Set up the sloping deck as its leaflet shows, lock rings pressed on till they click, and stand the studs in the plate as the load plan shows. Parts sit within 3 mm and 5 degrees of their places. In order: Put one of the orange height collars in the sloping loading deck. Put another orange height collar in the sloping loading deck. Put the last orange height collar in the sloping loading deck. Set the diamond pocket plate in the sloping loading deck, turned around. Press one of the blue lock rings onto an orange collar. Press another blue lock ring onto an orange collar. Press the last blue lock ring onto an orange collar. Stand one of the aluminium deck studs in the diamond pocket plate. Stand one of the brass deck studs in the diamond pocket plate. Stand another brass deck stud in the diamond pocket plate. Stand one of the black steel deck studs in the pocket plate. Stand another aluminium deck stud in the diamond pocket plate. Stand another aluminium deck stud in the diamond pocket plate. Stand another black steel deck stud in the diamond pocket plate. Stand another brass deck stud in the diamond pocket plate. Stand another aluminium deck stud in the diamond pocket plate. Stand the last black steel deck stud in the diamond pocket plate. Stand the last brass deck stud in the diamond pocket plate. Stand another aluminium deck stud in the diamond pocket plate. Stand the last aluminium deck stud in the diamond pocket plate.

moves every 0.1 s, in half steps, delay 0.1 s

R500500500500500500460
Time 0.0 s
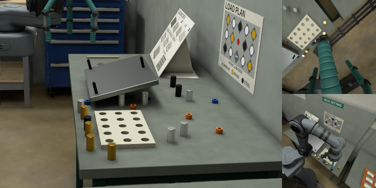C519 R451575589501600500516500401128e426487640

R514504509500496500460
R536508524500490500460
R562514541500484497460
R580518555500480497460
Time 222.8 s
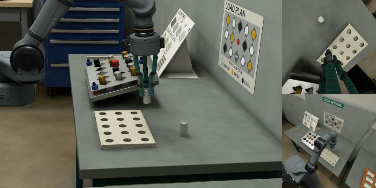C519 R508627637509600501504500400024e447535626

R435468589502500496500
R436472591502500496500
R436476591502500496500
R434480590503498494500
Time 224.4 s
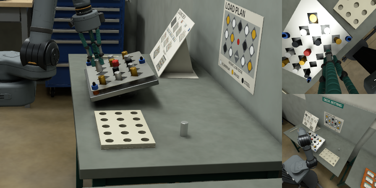C519 R463624702525597504504503400024e427529649

R503506497
hold
hold
hold
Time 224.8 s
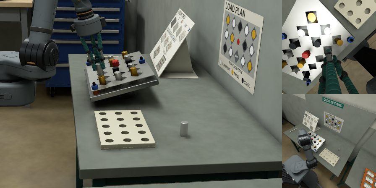C519 R464627702525597505504504400024e428530649

R504512499499498499500
R509526498
R509532498
R506528500
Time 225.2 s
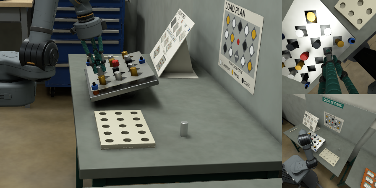C519 R465630701526597504505503400024e428531651

R501522499
R500516500500500500514
R500510500500500500510
hold
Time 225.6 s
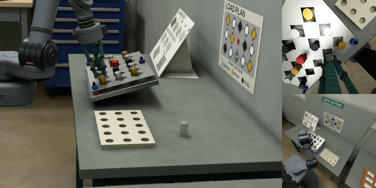C519 R465635701526596504505503400025e429532653

hold
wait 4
R501500501
hold
hold
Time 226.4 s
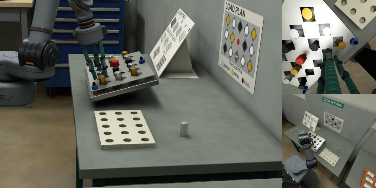C519 R466635701526596504505503400034e429532653

hold
R490466498
R488434492500500500504
R508430471500500503500
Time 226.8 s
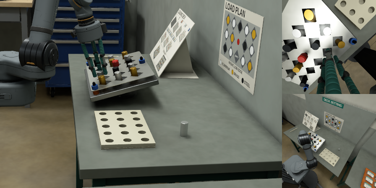C519 R464630701526596504505503400034e429531652

R539448445497500506500
R564468431498502507500
R573482425498502507500
R574488421498500507500
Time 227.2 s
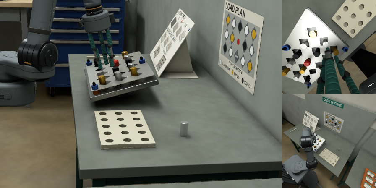C519 R473620690522597504504503400038e428528642

R574490421497500506500
R577492421497500506500
R576494423497500506500
R577498421497500506500
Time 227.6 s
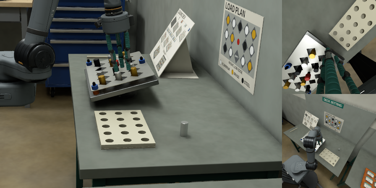C519 R489618673517599503505502400038e432529637

R577500421497500506500
R576504423497500506500
R576508423497500506500
R576510423498502504500
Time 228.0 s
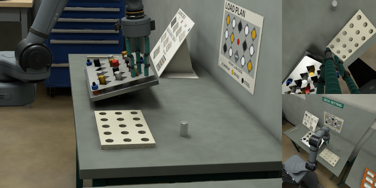C519 R506618657511599502505501400038e443532635

R576512423498502504500
R574516421497500506500
R574520424497500506500e575550478
R574522424498500504500
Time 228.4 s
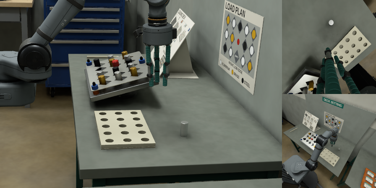C519 R522621640506600501504501400038e458539632

R574522421498500504500
R576522423497500506500
R573524431497500506500
R555534447
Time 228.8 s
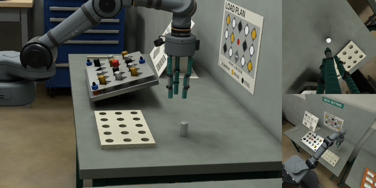C519 R537625624501600501504501400038e476553627

R534544466497500500500
R515542484
R506536497
R501520501
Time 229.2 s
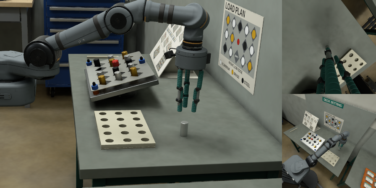C519 R543634617499600500504500400038e486565625

R501506501
hold
hold
hold
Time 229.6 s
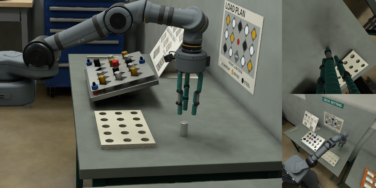C519 R544636618500600500504500400038e486565625

hold
R499522501
R497544506503500500500
R497550506
R500546503
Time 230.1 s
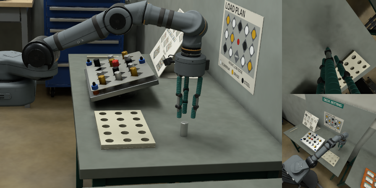C519 R543641618500600500504500400038e486566624

R499540501
R500534503
R501518499
hold
